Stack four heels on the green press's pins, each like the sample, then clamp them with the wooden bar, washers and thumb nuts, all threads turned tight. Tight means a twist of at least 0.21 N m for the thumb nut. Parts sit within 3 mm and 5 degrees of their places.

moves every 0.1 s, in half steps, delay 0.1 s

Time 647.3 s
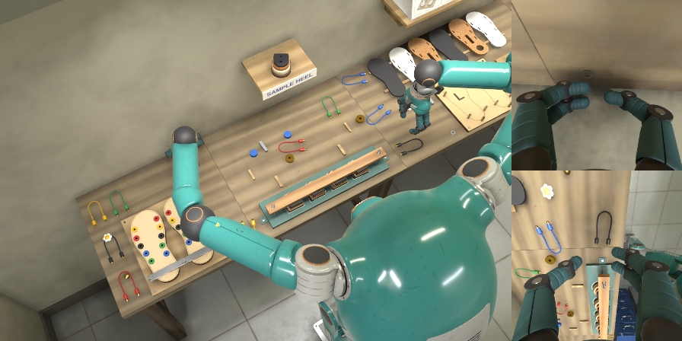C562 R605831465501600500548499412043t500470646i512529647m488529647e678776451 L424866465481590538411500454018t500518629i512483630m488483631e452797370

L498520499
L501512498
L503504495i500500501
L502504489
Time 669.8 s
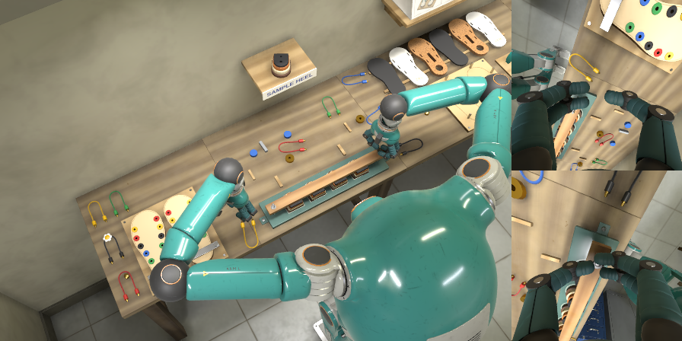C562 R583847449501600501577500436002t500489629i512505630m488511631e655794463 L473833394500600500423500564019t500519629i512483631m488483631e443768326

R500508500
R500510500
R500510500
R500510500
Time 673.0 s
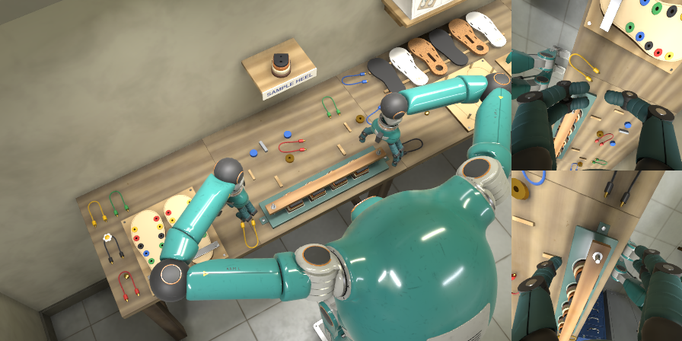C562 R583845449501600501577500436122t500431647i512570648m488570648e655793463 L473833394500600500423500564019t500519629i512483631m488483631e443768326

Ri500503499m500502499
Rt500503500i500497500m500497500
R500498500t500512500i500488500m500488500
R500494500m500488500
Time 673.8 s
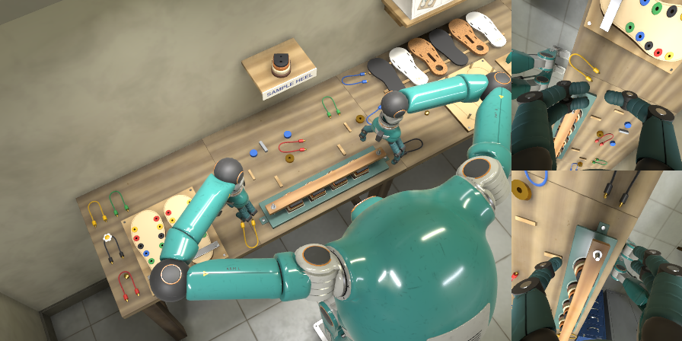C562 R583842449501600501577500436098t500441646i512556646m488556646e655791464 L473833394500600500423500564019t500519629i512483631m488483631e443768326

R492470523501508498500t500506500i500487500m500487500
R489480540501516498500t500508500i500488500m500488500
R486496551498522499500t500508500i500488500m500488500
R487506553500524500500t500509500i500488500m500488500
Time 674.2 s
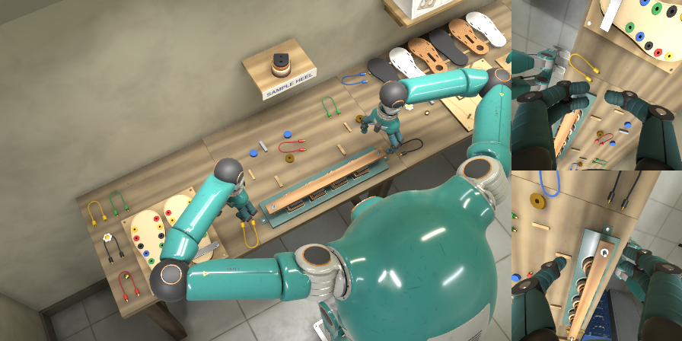C562 R581836456501600501571500430076t500448646i512542647m488541646e653789465 L473833394500600500423500564019t500519629i512483631m488483631e443768326

R488512552500526500500t500509500i500488500m500488500
R488514552500526500500t500509500i500489500m500495500
R490514553500526500500t500509500i500495500m500495500
R490512553500528500500t500512500i500496500m500496500
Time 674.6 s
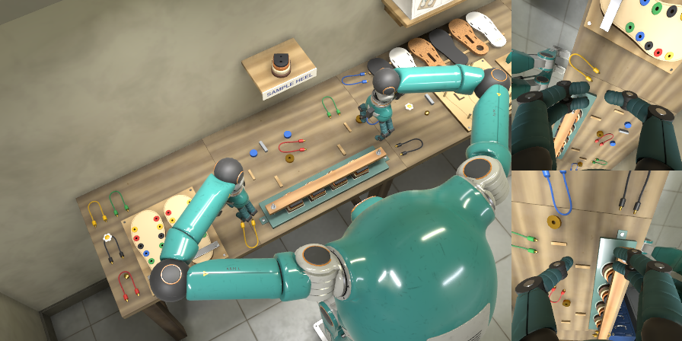C562 R578838467501600500556499417054t500459646i512529647m488530647e651791465 L473833394500600500423500564019t500519629i512483631m488483631e443768326

R490510553502528501500t500512500
R490510553502526501500t500502500i500496500
R491512551501528498500t500504499i500495499m500495499
R492516550501528498500i500499500m500499500
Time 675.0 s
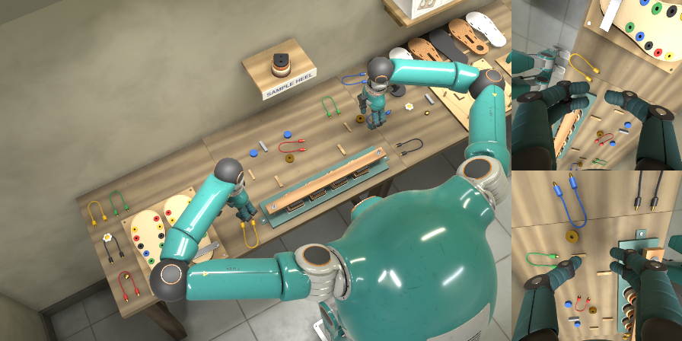C562 R576841479501600500538499407041t500468646i512526647m488526646e647792466 L473833394500600500423500564019t500519629i512483631m488483631e443768326

R492520545500528500500t500506499i500498500m500498500e486502503
R494524539500526500500t500503500i500503500m500502500
R497528531502522501500m500502500
R499532521502518501500
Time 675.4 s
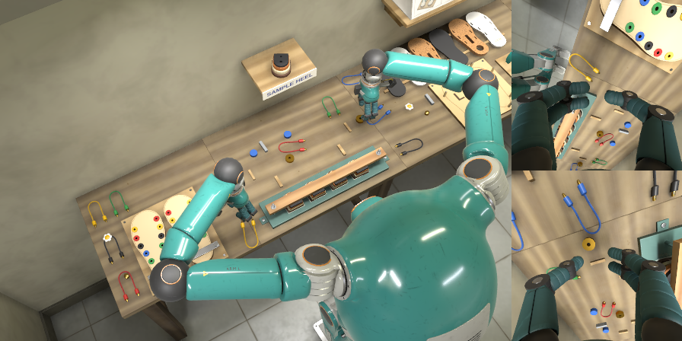C562 R574845488501600499518499402035t500473645i512525646m488525646e644794467 L473833394500600500423500564019t500519629i512483631m488483631e443768326

R500528512500512500500
R500522504500506500500
R499516502
R500510500500502500500
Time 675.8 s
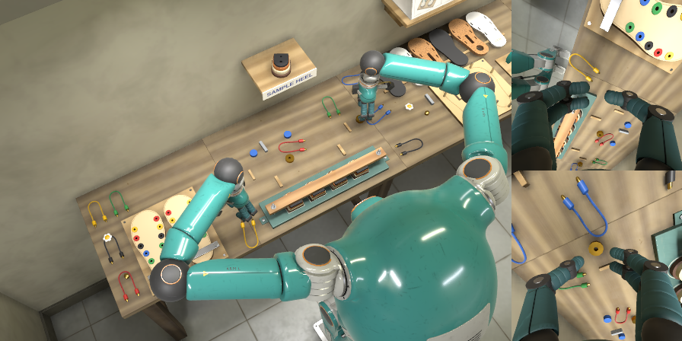C562 R574851491501600499510499401037t500473645i512527646m488527646e644796466 L473833394500600500423500564019t500519629i512483631m488483631e443768326

R500506500
R500504500
hold
hold
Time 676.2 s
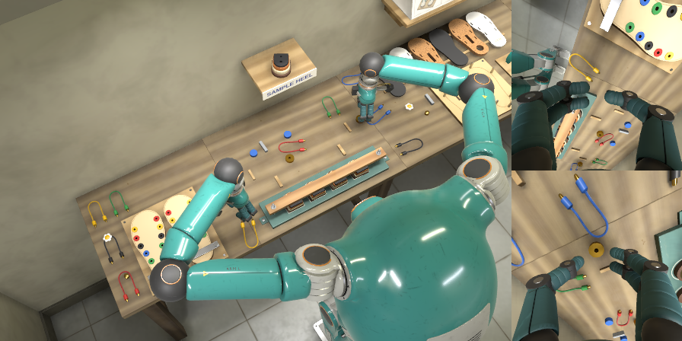C562 R574852491501600499510499400037t500473645i512527646m488527646e644797466 L473833394500600500423500564019t500519629i512483631m488483631e443768326

hold
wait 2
R502510501503502499500
R502520501
R502528501
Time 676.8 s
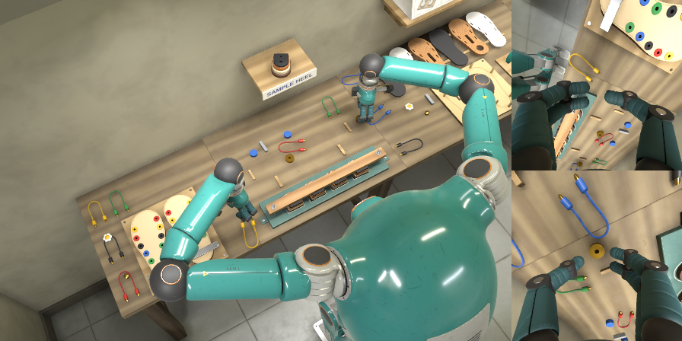C562 R574854491501600500509500400037t500473645i512527646m488527646e644798466 L473833394500600500423500564019t500519629i512483631m488483631e443768326

R501532503
R500532500
R498526499
R500518500
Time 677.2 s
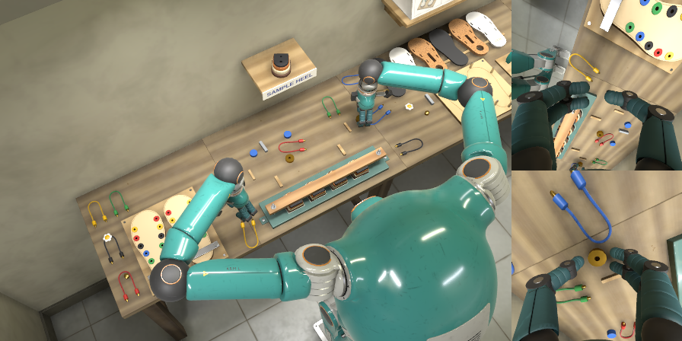C562 R574861491502600500509500400037t500473645i512527646m488527646e644801466 L473833394500600500423500564019t500519629i512483631m488483631e443768326

R500510500t500503500i500497500m500497500
R500506500t500504500i500496500m500496500
Rt500504500
Rt500504500i500496500m500496500
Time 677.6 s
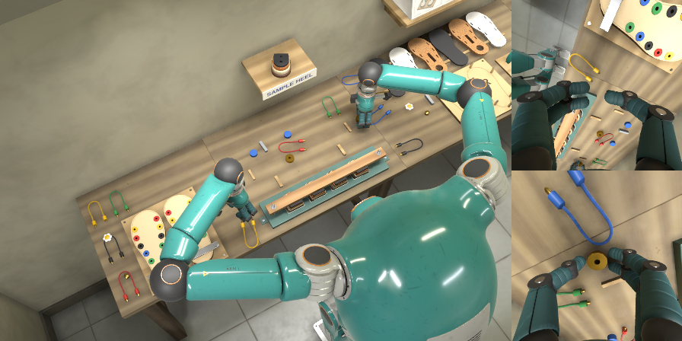C562 R574862491502600501509500400030t500476645i512524646m488523646e644802465 L473833394500600500423500564019t500519629i512483631m488483631e443768326

R500500500t500504500i500496500m500496500
Rt500504500i500496500m500496500
Rt500504500i500496500m500496500
Rt500499500i500496500m500499500
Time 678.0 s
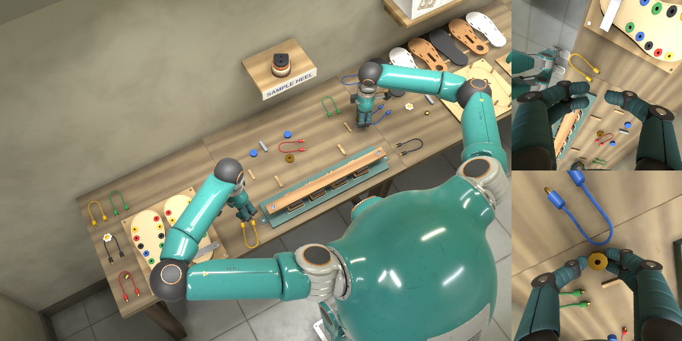C562 R574862491501600501509500400023t500480645i512520646m488520646e644802465 L473833394500600500423500564019t500519629i512483631m488483631e443768326

R500492500i500496500m500501500
R501482498500498500500t500501500i500501500m500499500
R503456492500484500500t500507498i500499499m500496499
R507438481500468500500t500510497i500496498m500493498
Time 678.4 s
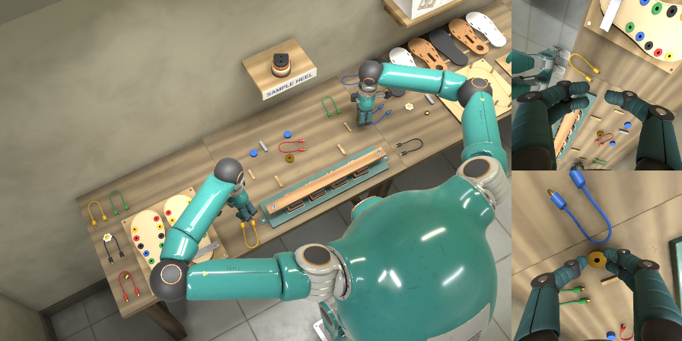C562 R575858490501600501514500401021t500480645i512518646m488519646e644799466 L473833394500600500423500564019t500519629i512483631m488483631e443768326

R513440458500450500500t500509497i500495498
R520452435498436499500t500500502i500499501m500499501
R521458419497432501500t500500503i500499502m500498502
R518462412499432502500i500499502
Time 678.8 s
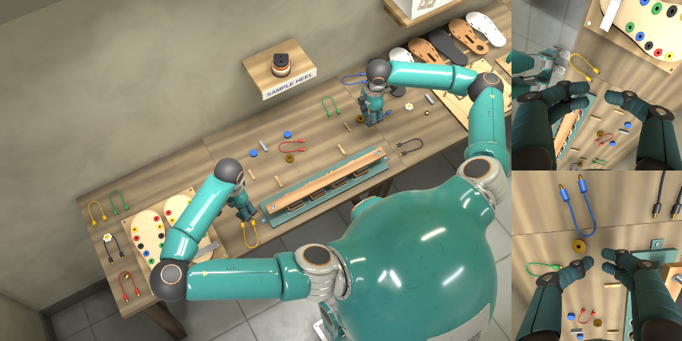C562 R579846477501600501555500416013t500486645i512515646m488515646e651793465 L473833394500600500423500564019t500519629i512483631m488483631e443768326

R516462408500434500500t500504500i500496500m500496500
R511460405498438499500t500506500i500495500m500494500
R507458404498440499500t500506500i500495500m500494500e501476503
R505462411497442501500t500505500i500495500m500495500e492478505
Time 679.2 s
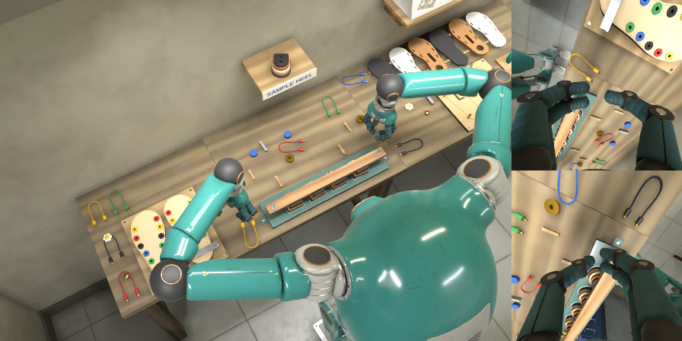C562 R581838457501600501588500452003t500491646i512511647m488510647e654788464 L473833394500600500423500564019t500519629i512483631m488483631e443768326

R502476430497450501500t500504500i500495500m500494500e488490504
R501492451498462499500i500495500
R498502473498478499500t500503499i500498499m500497499
R499510490t500508496i500495497m500494497
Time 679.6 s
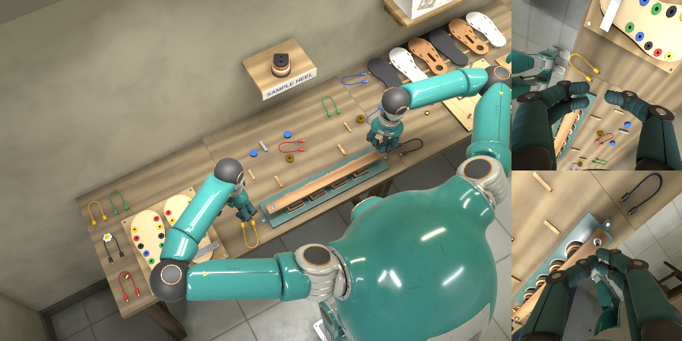C562 R582835445501600501598499479000t500494646i512506647m488505647e652788465 L473833394500600500423500564019t500519629i512483631m488483631e443768326

Rt500509496i500494497m500493497
hold
Rt500502499i500499500m500498499
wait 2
R500490504500504500500t500502499m500498499
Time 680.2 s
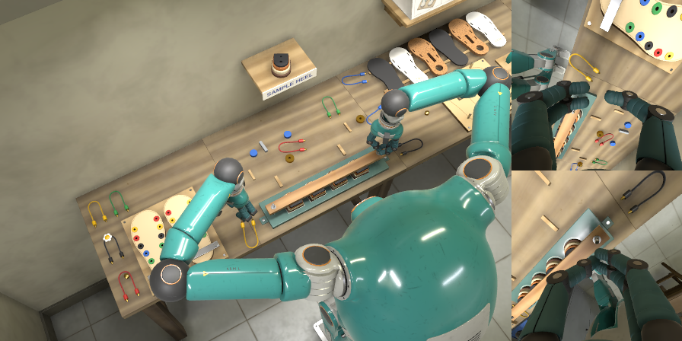C562 R582836445501600500598499480000t500496645i512505646m488504646e652788465 L473833394500600500423500564019t500519629i512483631m488483631e443768326

R499480513500512500500t500496500i500504500m500504500
R497488541500534500500t500485501i500514501m500514501
R499506568500556500500t500479501i500517501m500520501
R496520588500568500500t500480500i500518500m500518500
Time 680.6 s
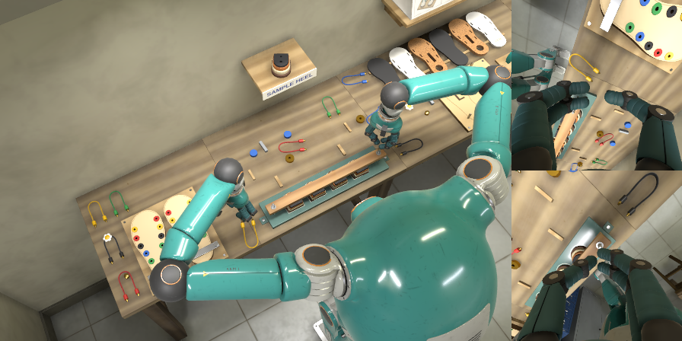C562 R581834453501600500590499456013t500484646i512515647m488515647e654787465 L473833394500600500423500564019t500519629i512483631m488483631e443768326

R492528597501570498500t500488500
R487532598501570498500i500506500
R484532599501568498500
R481534597503568499500
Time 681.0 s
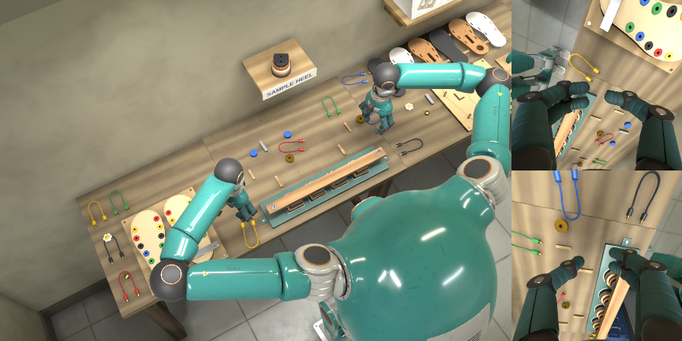C562 R579840475502600499555498417036t500473646i512526646m488526646e651790465 L473833394500600500423500564019t500519629i512483631m488483631e443768326

R479536589503568499500m500501500
R482542569502558501500
R485544545502544501500
R493536522503526499500e487510501
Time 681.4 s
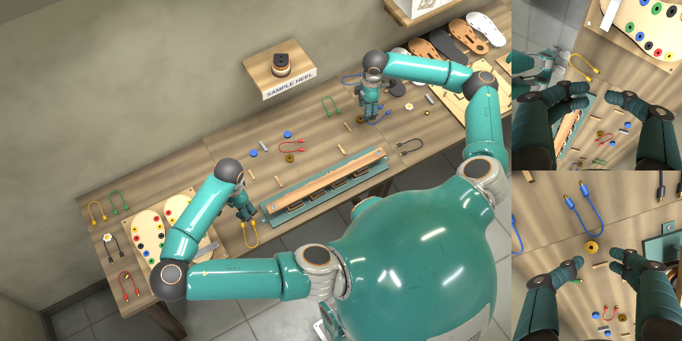C562 R575849490501600499515499401037t500473646i512526647m488526646e645795466 L473833394500600500423500564019t500519629i512483631m488483631e443768326

R498520506503512499500
R500508500
hold
hold
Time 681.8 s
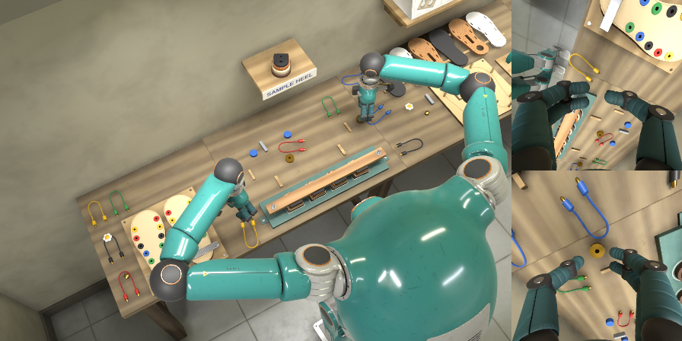C562 R575852491502600500509500400037t500473646i512526647m488526646e644796466 L473833394500600500423500564019t500519629i512483631m488483631e443768326

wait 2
R499508502
R497520501499500502500
R498530499
R500534500
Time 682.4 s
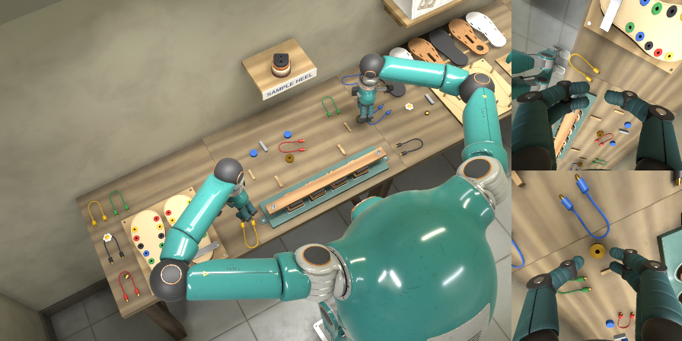C562 R574855491501600500509500400037t500473646i512526647m488526646e644798466 L473833394500600500423500564019t500519629i512483631m488483631e443768326

R500532500
R500526500
R500520500
R500514500t500505500i500496500m500496500
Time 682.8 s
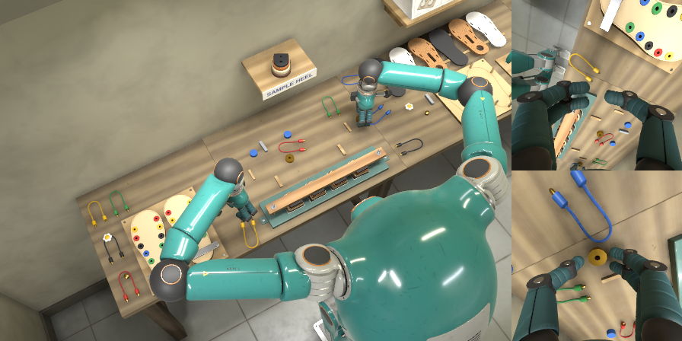C562 R574861491501600500509500400037t500473646i512526647m488526646e644800466 L473833394500600500423500564019t500519629i512483631m488483631e443768326

R500506500i500495500
R500502500t500505500i500495500m500495500
Rt500505500i500495500m500495500
Rt500505500i500495500m500496500
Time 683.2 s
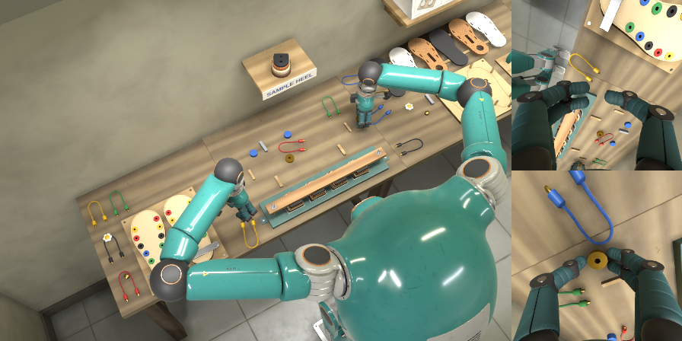C562 R574862491501600500509500400027t500477646i512522647m488522646e644801466 L473833394500600500423500564019t500519629i512483631m488483631e443768326

Rt500505500i500495500m500495500
Rt500500499i500499500m500496500
Rt500500499m500495500
R500494500t500506498i500496498m500498499
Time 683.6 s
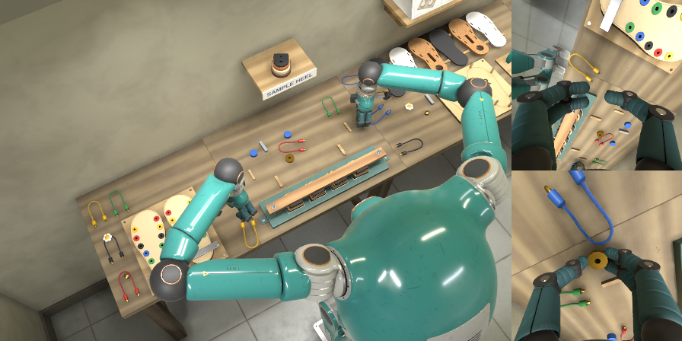C562 R574862491501600500509500400023t500479646i512519647m488518647e644801466 L473833394500600500423500564019t500519629i512483631m488483631e443768326

R501482498500496500500t500511497i500493498m500497498
R503456492500484500500m500497498
R507436481500468500500m500495498
R515436458500450500500i500492497m500494498
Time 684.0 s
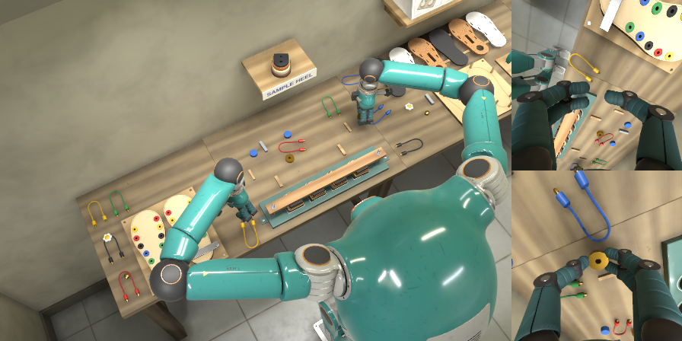C562 R575854489501600500522500402020t500482645i512519647m488519646e645797466 L473833394500600500423500564019t500519629i512483631m488483631e443768326

R520448435498436499500t500509497i500491497m500493498
R520458420498432499500t500510497i500490497m500492498
R518460412497434501500t500511496
R514460407497436501500
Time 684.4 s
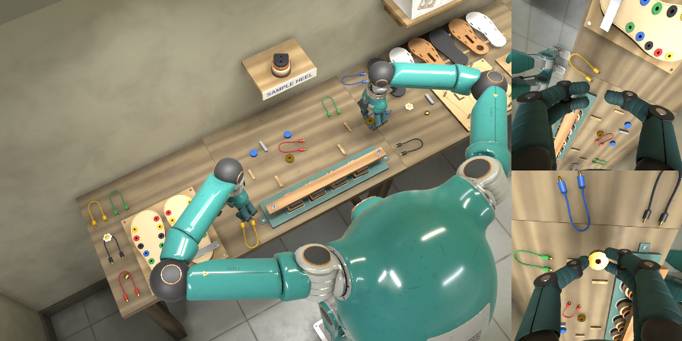C562 R579844472501600500566499425020t500482645i512519647m488518646e653791465 L473833394500600500423500564019t500519629i512483631m488483631e443768326

R511458405498438499500
R508458406500438500500
R506460409497440501500e493478503
R501474427497450501500e488484504
